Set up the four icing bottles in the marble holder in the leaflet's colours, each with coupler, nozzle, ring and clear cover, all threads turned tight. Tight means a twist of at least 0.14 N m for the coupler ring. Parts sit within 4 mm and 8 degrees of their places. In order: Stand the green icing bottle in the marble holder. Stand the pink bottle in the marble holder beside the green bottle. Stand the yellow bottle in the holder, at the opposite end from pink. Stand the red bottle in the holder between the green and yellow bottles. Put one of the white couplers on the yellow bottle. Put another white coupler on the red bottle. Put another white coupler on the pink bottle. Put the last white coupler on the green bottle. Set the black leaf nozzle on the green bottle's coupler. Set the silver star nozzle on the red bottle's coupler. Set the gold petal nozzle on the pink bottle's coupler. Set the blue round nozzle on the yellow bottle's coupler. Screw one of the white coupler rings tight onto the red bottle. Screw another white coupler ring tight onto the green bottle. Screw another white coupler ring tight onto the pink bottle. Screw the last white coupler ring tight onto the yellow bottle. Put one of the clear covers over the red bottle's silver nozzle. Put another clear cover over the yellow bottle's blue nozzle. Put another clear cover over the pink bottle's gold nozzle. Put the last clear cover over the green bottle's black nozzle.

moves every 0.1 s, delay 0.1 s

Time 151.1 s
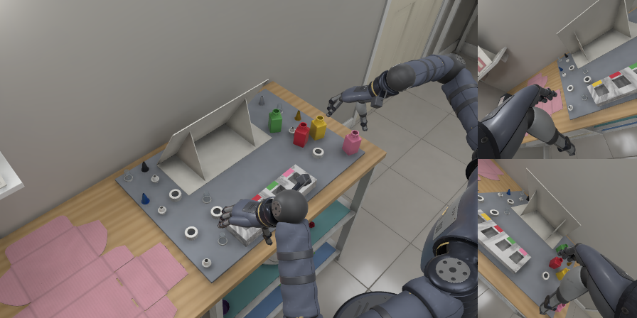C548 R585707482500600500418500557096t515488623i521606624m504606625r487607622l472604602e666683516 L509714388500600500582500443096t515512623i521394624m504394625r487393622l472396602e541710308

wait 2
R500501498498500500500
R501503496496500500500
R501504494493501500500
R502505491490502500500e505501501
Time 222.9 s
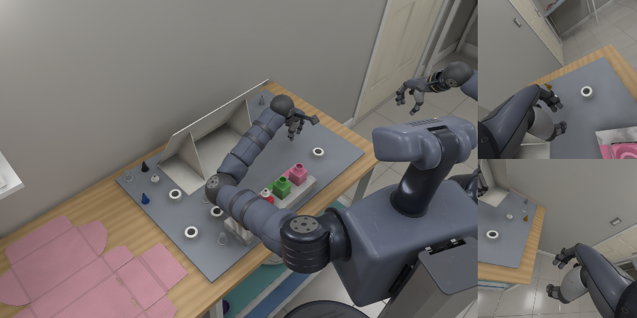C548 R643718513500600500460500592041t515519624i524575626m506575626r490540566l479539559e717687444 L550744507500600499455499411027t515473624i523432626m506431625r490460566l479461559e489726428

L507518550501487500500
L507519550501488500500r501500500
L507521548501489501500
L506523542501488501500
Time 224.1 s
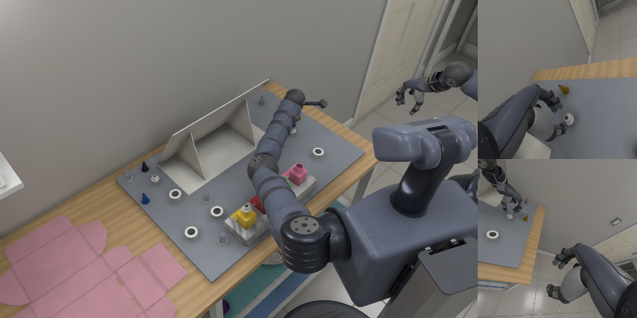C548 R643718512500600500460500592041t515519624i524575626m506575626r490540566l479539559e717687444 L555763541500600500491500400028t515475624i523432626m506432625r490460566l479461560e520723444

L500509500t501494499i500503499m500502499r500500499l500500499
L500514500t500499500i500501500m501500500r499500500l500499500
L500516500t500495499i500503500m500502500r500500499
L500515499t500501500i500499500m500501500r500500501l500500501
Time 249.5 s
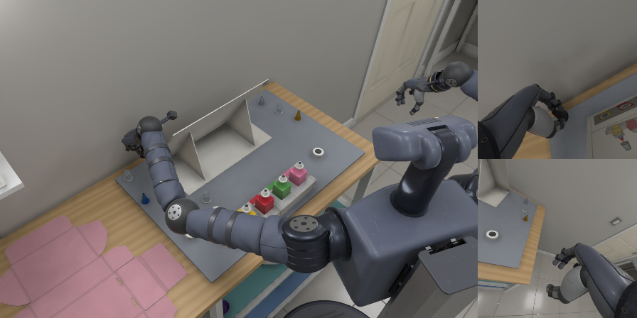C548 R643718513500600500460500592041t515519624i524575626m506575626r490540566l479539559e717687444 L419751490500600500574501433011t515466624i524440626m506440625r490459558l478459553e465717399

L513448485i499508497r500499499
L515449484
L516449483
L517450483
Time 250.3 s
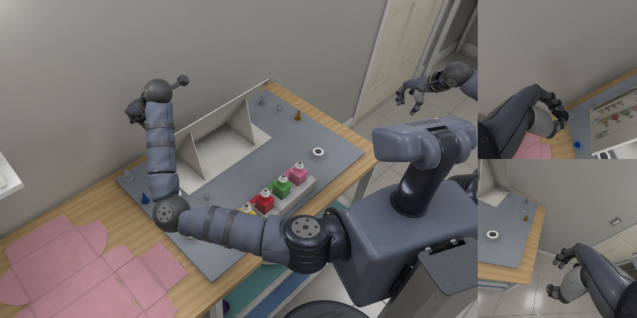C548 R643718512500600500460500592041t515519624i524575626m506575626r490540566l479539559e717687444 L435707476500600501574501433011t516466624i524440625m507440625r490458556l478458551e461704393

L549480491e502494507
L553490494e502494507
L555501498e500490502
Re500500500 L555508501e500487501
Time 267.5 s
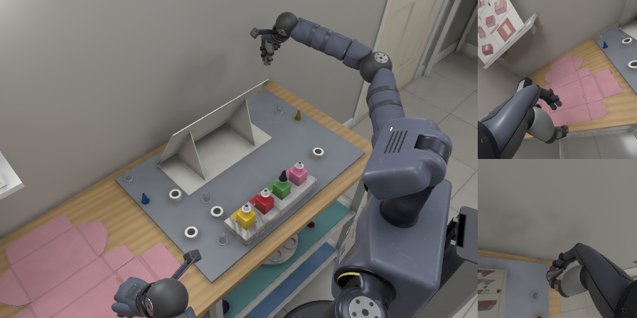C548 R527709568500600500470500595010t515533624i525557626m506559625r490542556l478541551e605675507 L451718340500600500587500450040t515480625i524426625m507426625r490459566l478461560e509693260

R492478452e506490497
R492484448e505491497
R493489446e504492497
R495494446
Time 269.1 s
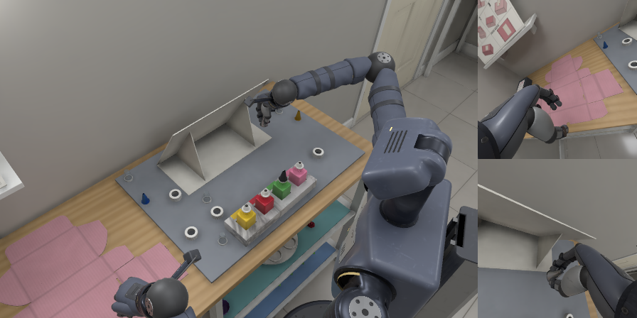C548 R523730505500600500470500595010t515533624i524557626m506559625r490543556l478541551e607677508 L451718340500600500587500450040t515480625i524426625m507426625r490459566l478461560e509693260

R500514500
hold
hold
hold
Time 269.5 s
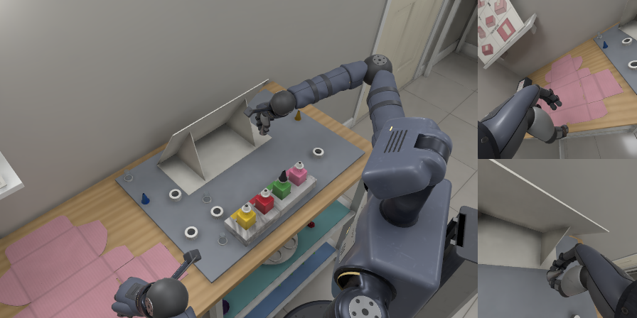C548 R523738505500600500470500595010t515533624i524557626m506559625r490543556l478541551e606679508 L451718340500600500587500450040t515480625i524426625m507426625r490459566l478461560e509693259

hold
B500500499
B500500491
B500500477
R502500501 B500500460
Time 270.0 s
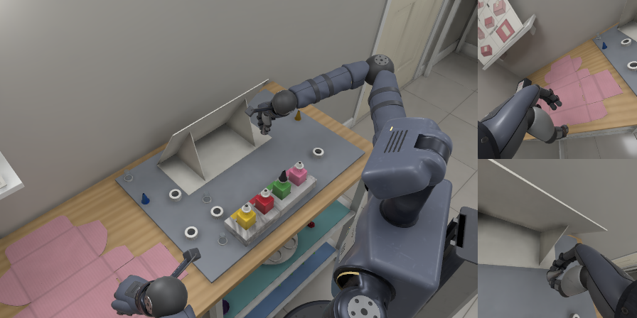C548 R525738506500600500472500596010t515533624i524557626m506559625r490543556l478541551e608679508 L450718342500600500586500449040t515480625i524426625m507426625r490459566l478461560e508693260

L500499503 B500500447
B500500438
B500500433
R501500500 L501500500500501500500 B500500432
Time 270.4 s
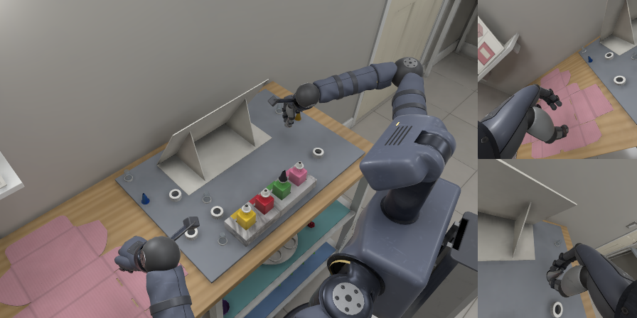C548 R554738518500600500491500600010t515533624i524557626m506559625r490543556l478541551e636679503 L448718372500600500574500433040t515480625i524426625m507426625r490459566l478461560e488693281

Rm500495498 B500500436
B500500444
B500500456
R499499499 L499500499 B500500472
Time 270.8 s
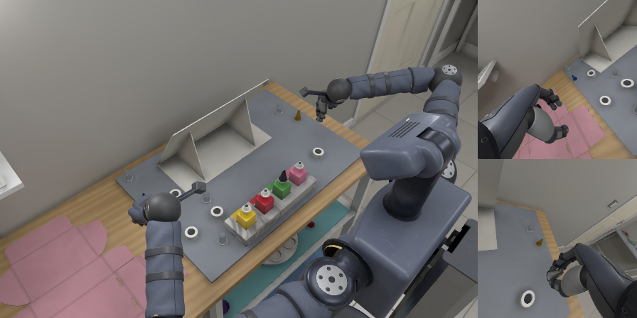C548 R580738523500600500508500600010t515533624i524557626m506559625r490543556l478541551e659679495 L451718398500600500561500421040t515480625i524426625m507426625r490459566l478461560e474693301

R498499499 B500500488
R497499499 L498500497500499500500
hold
L500500499
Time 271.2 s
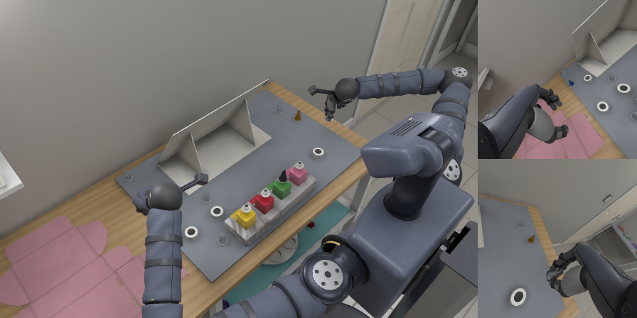C548 R583738523500600500510500599010t515533624i524557626m506559625r490543556l478541551e661679494 L451718401500600499560499420040t515480625i524426625m507426625r490459566l478461560e473693304

hold
hold
hold
R500500499
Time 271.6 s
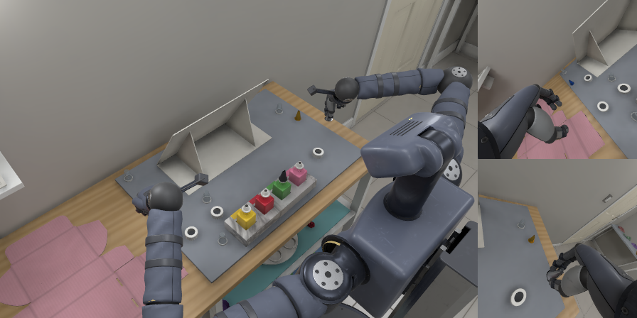C548 R583738523500600500510500599010t515533624i524557626m506559625r490543556l478541551e661679494 L451718400500600500560500420040t515480625i524426625m507426625r490459566l478461560e473693304

hold
hold
R500493500500499500500
R498486497500497500500
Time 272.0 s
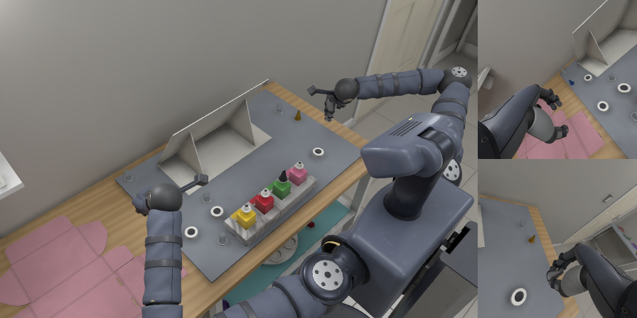C548 R583737523500600500509500600010t515533624i524557626m506559625r490543556l478541551e661679494 L451718400500600500560499420040t515480625i524426625m507426625r490459566l478461560e473693304

R491478488500493500500
R483473478500490500500
R475478467500490500500
R469486460500491500500e474479504
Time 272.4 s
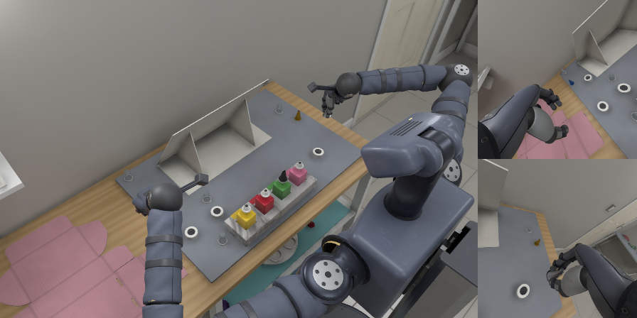C548 R578728516500600500499500600010t515533624i524557626m506559625r490543556l478541551e660676493 L451718400500600500560500420040t515480625i524426625m507426625r490459566l478461560e473693304

R466494457500492500500e466476504
R465498456500492500500
R466500456499492500500
R467500456499492500500
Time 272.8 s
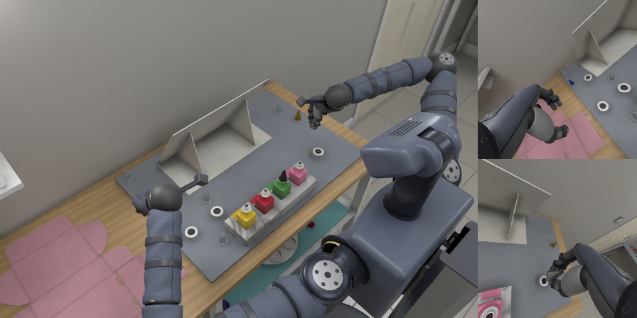C548 R561725495500600500485500599010t515533624i524557626m506559625r490543556l478541551e641666495 L451718400500600499560499420040t515480625i524426625m507426625r490459566l478461560e473693304

R467500456499491500500e455484498
R466500456499491501500e453484494
R465500456500491501500e452486492
R466500456500491500500e451489489
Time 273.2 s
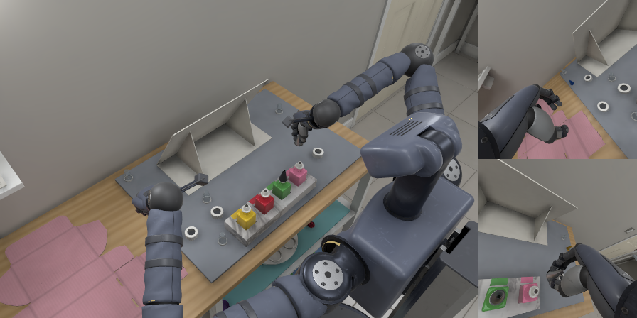C548 R548725477500600500473500596010t515533624i524557626m506559625r490543556l478541551e626660494 L451718400500600499560500420040t515480625i524426625m507426625r490459566l478461560e473693304

R466500456499492500500e451491486
R466501457499492500500
R467505457500491501500
R469511458500491501500
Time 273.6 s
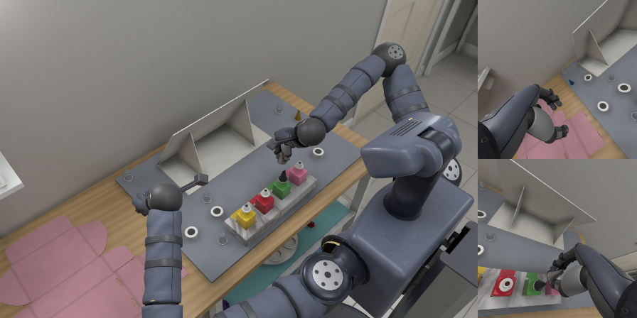C548 R532726455500600500459500591010t515533624i524557626m506559625r490543556l478541551e598656486 L451718400500600499560500420040t515480625i524426625m507426625r490459566l478461560e473693304

R474520466499491500500e462507485
R481528476499490500500e471511489
R490525488500492501500e484512497
R497518497500496501500
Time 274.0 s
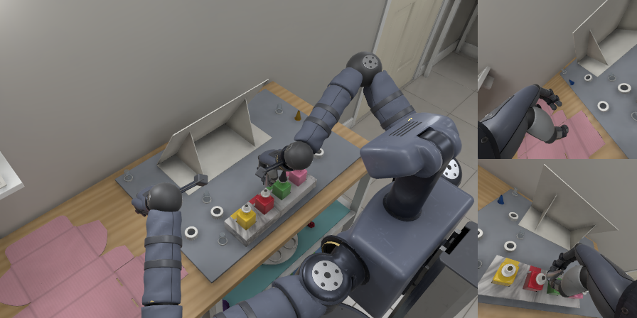C548 R523736444501600500448500586010t515533624i524557626m506559625r490543556l478541551e587659481 L451718400500600500560499420040t515480625i524426625m507426625r490459566l478461560e473693304

R501509500500498501500
hold
hold
hold
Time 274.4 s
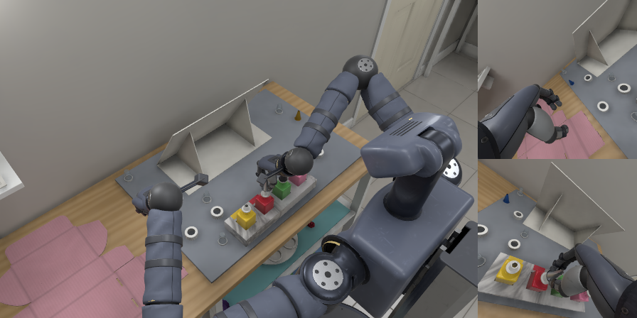C548 R523739444500600500446500584010t515533624i524557626m506559625r490543556l478541551e585662481 L451718400500600500560500420040t515480625i524426625m507426625r490459566l478461560e473693304

R499504500
R499509500501500501500
R500512500502500501500
R500512500
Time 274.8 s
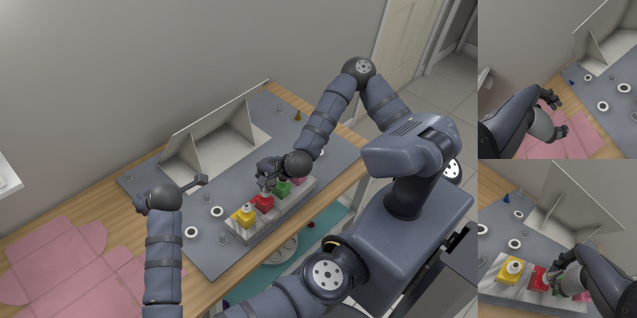C548 R523741444499600501446498584010t515533624i524557626m506559625r490543556l478541551e584663481 L451718400500600500560500420040t515480625i524426625m507426625r490459566l478461560e473693304

R500511500
R500508500i497489496
R501505500
hold
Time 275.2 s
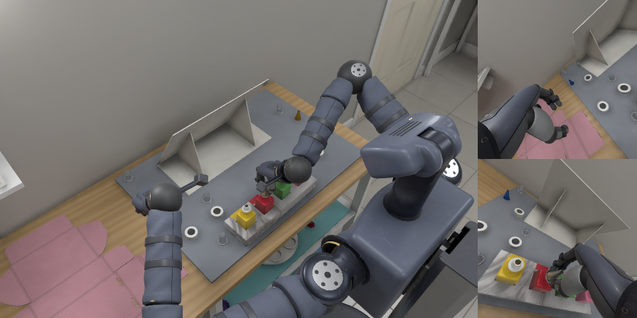C548 R523745444499600502446498584010t515533624i524557626m506559625r490543556l478541551e581665481 L451718400500600500560500420040t515480625i524426625m507426625r490459566l478461560e473693304

hold
hold
hold
Rt502509498i499493498m500497499
R500501501500501500500t500502500i500499500m500499500
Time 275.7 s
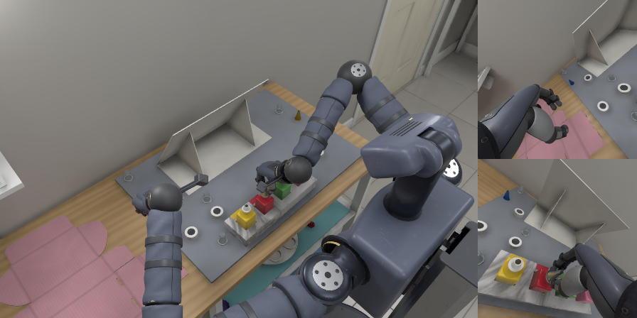C548 R523745444498600502446497584010t515533624i524557626m506559625r490543556l478541551e581666481 L451718400500600500560500420040t515480625i524426625m507426625r490459566l478461560e473693304

Rt500499500i500501500m500501500
R501500500500500500500t500498500i499503500m500503500
R501495500t500497500i499504500m500504500
R500487501t500494499i500508499m500507500r500499501l500499501
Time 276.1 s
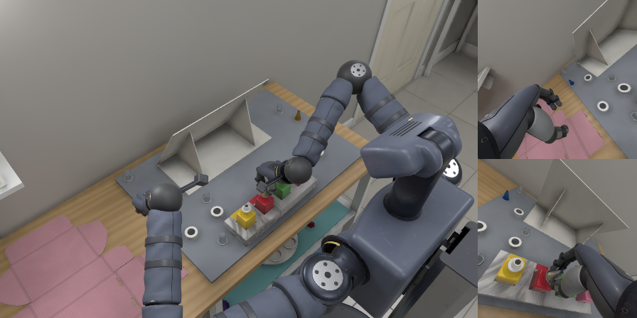C548 R523745444498600502446497584015t514530625i523560626m506561625r490543556l478541551e581666481 L451718400500600500560499420040t515480625i524426625m507426625r490459566l478461560e473693304

R501474502t501492499i500512499m500510500r500499502l501498503e511484499
R502465505500499500500t501495500i500509499r500498506l501498505e518479501
R508471521i500504500m501504500r500499504e531486512
R514483539499499500500e543496522
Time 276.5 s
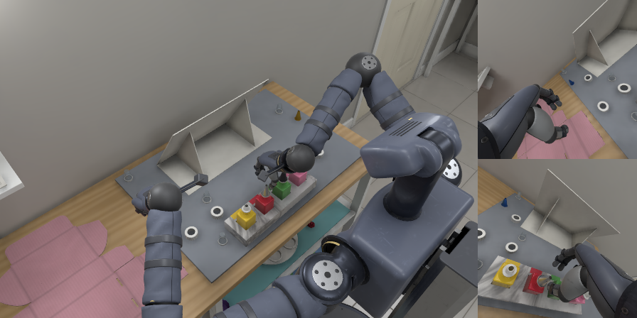C548 R523734446498600502446497584033t515523624i523571625m506571625r490541560l479539555e586660481 L451718400500600500560500420040t515480625i524426625m507426625r490459566l478461560e473693304

R517494549499498500500r500498503l500500502e547504524
R518500551
R518503549500499499500r500499503l500500502
R518504548500499499500
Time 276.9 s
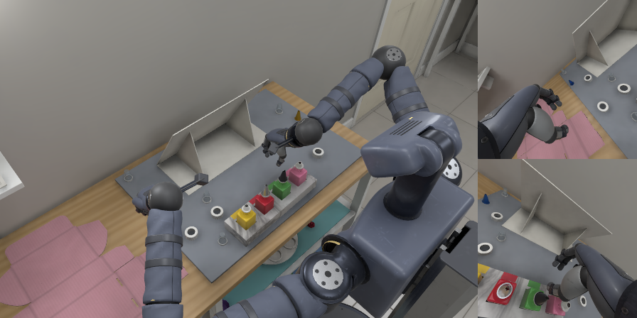C548 R532732470499600501444498583033t515523625i523571626m507571625r490539564l478539558e610662493 L451718401500600500560499420040t515480625i524426625m507426625r490459566l478461560e473693304

R517505549500499500500r500501501l500500502e544513512
R518505550500499500500r500501501e542512508
R518504550500499500500r500501501e539513506
R518504550500499500500l501500500e535513504
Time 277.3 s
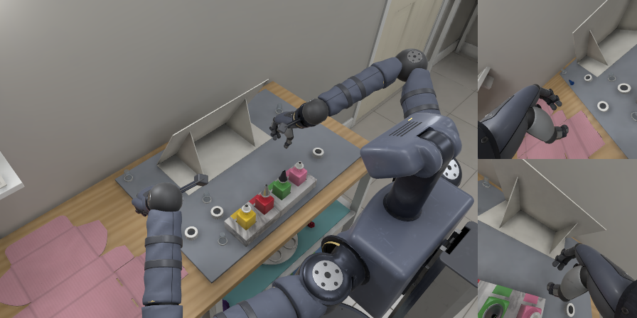C548 R538733489499600501442499582033t515523625i523571626m507571625r490540565l478539560e625666497 L451718400500600500560500420040t515480625i524426625m507426625r490459566l478461560e473693304

R517505549500499500500e531512502
R517505548501499500500
R518504549501498500500
R518504549
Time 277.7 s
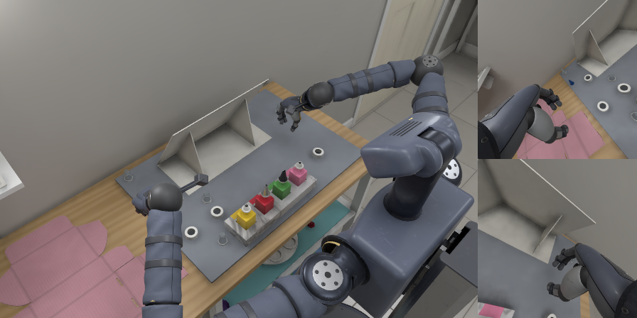C548 R546736514500600501440499580033t515523625i523571626m507571625r490540566l479539559e642674498 L451718400500600500560500420040t515480625i524426625m507426625r490459566l478461560e473693304

R518505549500499500500
R517505549500499500500e512507499
R517504550500499500500e509505499
R517504549500499500500e506507500
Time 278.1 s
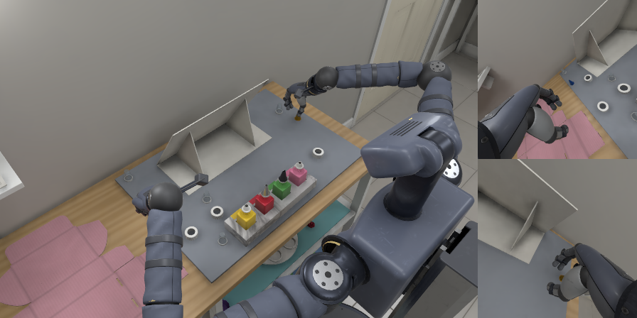C548 R553738533500600500439500579033t515523625i523571626m507571625r490540566l479539559e646677498 L451718400500600500560500420040t515480625i524426625m507426625r490459566l478461560e473693304

R518508548500499500500e501509502
R517513547e497510503
R515521542501498500500e494512504
R512529535
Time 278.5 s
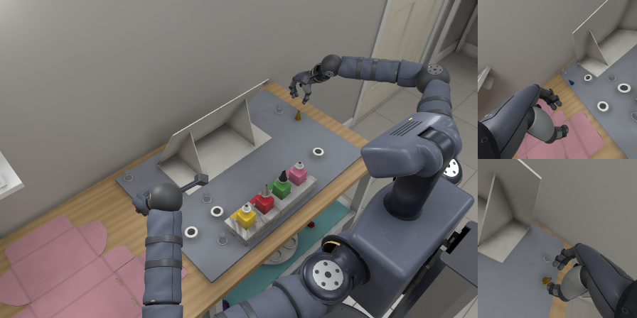C548 R560742554500600500438500578033t515523625i523571626m507571625r490540566l479539559e647681499 L451718400500600500560500420040t515480625i524426625m507426625r490459566l478461560e473693304

R508535524500499500500
R505537514500499500500
R502528506
R500517501
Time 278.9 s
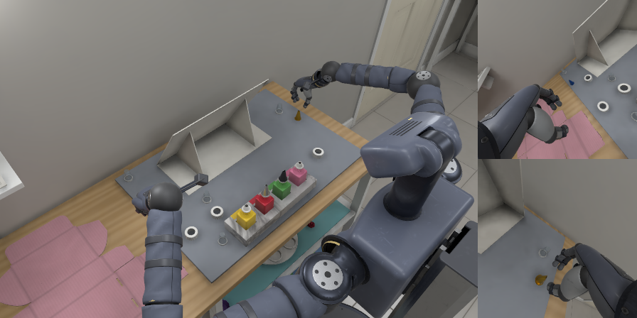C548 R563758563500600499436501577033t515523625i523571626m507571625r490540566l479539559e643688501 L451718400500600500560499420040t515480625i524426625m507426625r490459566l478461560e473693304

R500508499
hold
hold
hold
R500503500t500504499i500498499m500498499
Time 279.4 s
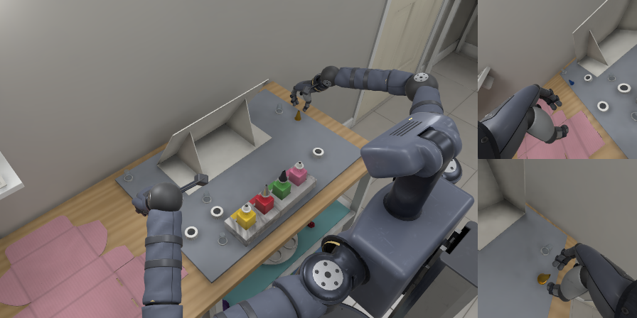C548 R563761563500600500436500577033t515523625i523571626m507571625r490540566l479539559e642690501 L451718400500600500560500420040t515480625i524426625m507426625r490459566l478461560e473693304

R499508500t501509498i500496499m500496499r500500498l500500499
R499515500500499500500t500503500i500499500m500499500r499500500l500499500
R500520500t500506499i500497500m500498500r500500499l500500499e495505501
R500521500t499496501i500501501m500501501r500500501l500500501e494504501
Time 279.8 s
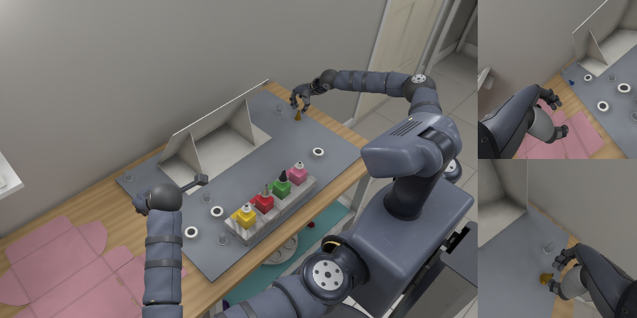C548 R563767563500600500435500576024t515529624i523568625m507568625r490540565l479539559e641692501 L451718400500600500560499420040t515480625i524426625m507426625r490459566l478461560e473693304

R500518500
R500514500t500495501i500501500
R500510500
R500505499
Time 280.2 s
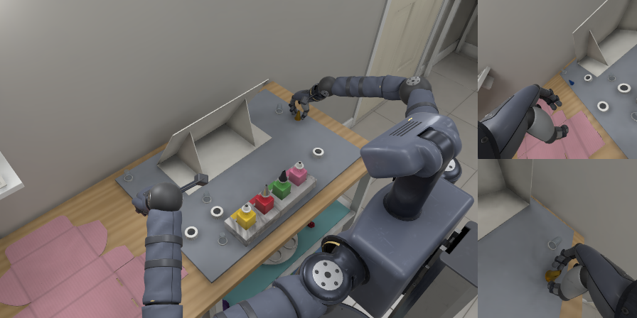C548 R563773563500600500435500576029t515525624i523569625m507569626r490540566l479539560e639694502 L451718400500600500560500420040t515480625i524426625m507426625r490459566l478461560e473693304

hold
R501500500
hold
Rt500505500i500496500m500495500
Rt500506500
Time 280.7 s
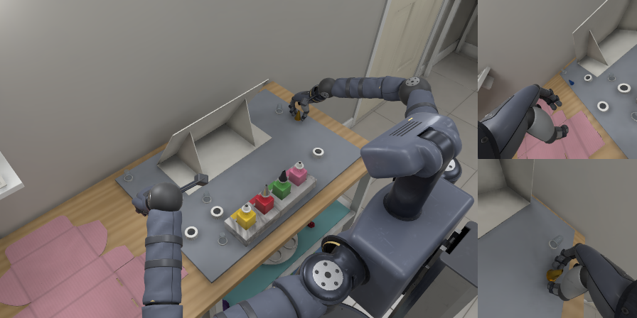C548 R563774563500600500435500576029t515525625i523569625m507569626r490540566l479539560e639695502 L451718400500600500560500420040t515480625i524426625m507426625r490459566l478461560e473693304

Rt500506500i500496500m500494500
Rt500505500i500495500m500494500
Rt500505500m500494500
Rt500505500i500495500m500497500
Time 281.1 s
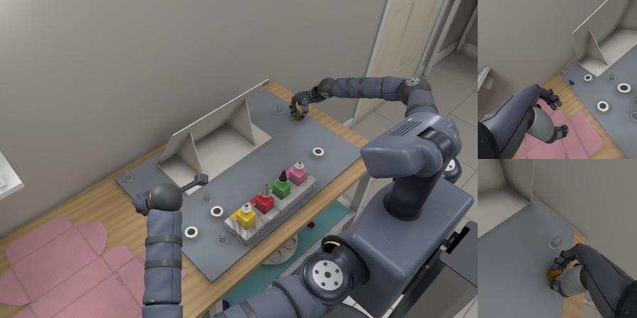C548 R563774563500600500435500576015t515532625i523562625m507561626r490540566l479539560e639695502 L451718400500600500560499420040t515480625i524426625m507426625r490459566l478461560e473693304

Rt500502499i500499500m500498499
Rt500507498i500498499m499496498r500500499l500500499
Rt501513496i499495498m499493497r500500497l501500497
Rt501516495i499493498m499492497
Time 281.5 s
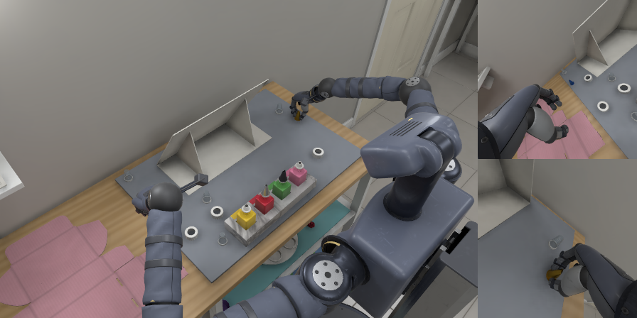C548 R563774563500600500435500576013t515532625i524561625m506560626r490540565l478539559e639694502 L451718400500600500560499420040t515480625i524426625m507426625r490459566l478461560e473693304

R500499500r500500497l501501497
R500494500i499493498m500492497r500500497
R500487499500499500500i499492497r500500497l500500498
R499478491500492500500r500500497l500500498
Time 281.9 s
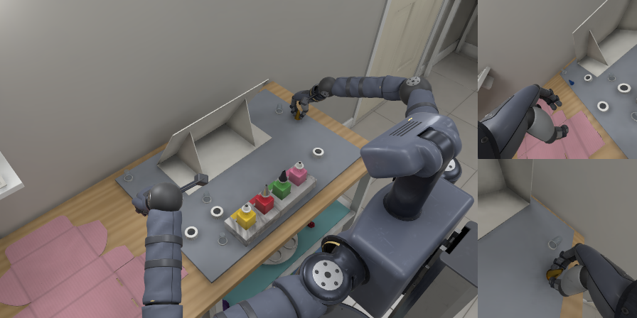C548 R563771563500600500435500576011t516534624i524561625m506559626r490540561l479540555e640694502 L451718400500600500560499420040t515480625i524426625m507426625r490459566l478461560e473693304

R497472480500485500500
R496471468500483500500r500501497l500501498
R495474457500484500500
R494478452500486500500e521488493
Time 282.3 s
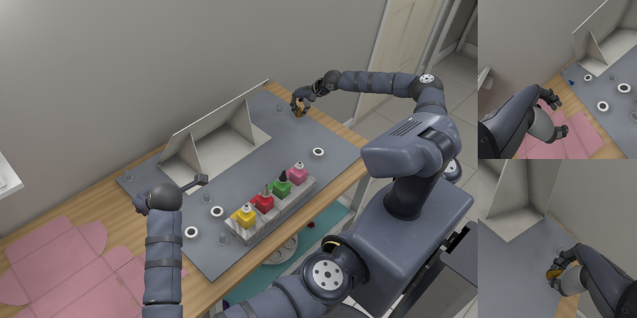C548 R562760553500600500421500561011t516534624i524561625m506559626r490540558l478540553e647691500 L451718400500600500560499420040t515480625i524426625m507426625r490459566l478461560e473693304

R493480451499486500500i498493498r500501499l500501498
R493482450499485500500
R494483450499484500500
R494482450499484500500r499501499
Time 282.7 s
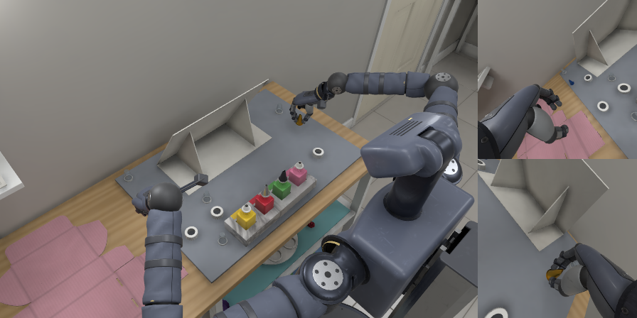C548 R559752531500600501409499542011t516534624i523561625m506559626r490541557l478541551e655687497 L451718400500600500560499420040t515480625i524426625m507426625r490459566l478461560e473693304

R494481450499484500500
R494482450499483500500
R493482450499483500500e502492498
R493482450499484500500
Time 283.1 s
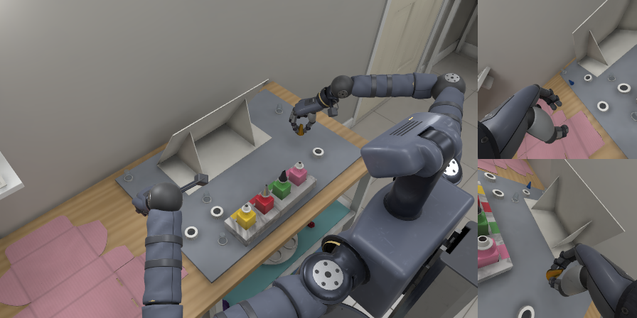C548 R557742506499600500401499515011t516534624i523561625m506559626r490542556l478541551e660685495 L451718400500600499560499420040t515480625i524426625m507426625r490459566l478461560e473693304

R494483450499485499500
R494484450500485499500
R493486450500485500500
R494494455499483500500
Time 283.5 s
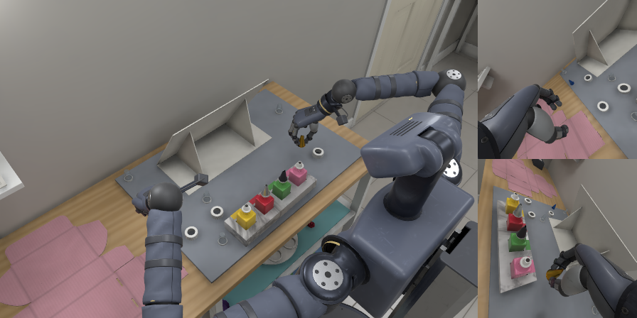C548 R554735484500600501400500492011t516534624i523561625m506559626r490542556l478541551e657682496 L451718400500600500560499420040t515480625i524426625m507426625r490459566l478461560e473693304

R495503463499482500500e488496504
R497509477499486500500
R499511491499491500500
R500508498499495500500
